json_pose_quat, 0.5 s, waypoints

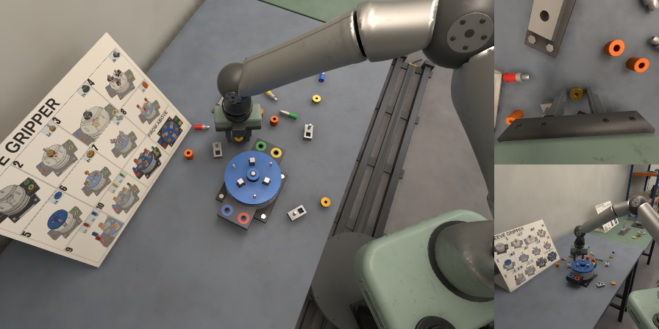R 509 357 16, 0 0 -100, -28 -96 0, 39. Base. Camera 155 464 686, 37 -14 -92, -34 -94 1
{"arm": {"position": [0.509, 0.357, 0.016], "rotation": [0.000, 0.990, -0.140, 0.000], "gripper": 0.039}, "base": [0.000, 0.000, 0.000]}

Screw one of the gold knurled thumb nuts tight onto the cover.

{"arm": {"position": [0.509, 0.357, 0.017], "rotation": [0.000, 0.991, -0.135, 0.000], "gripper": 0.000}}
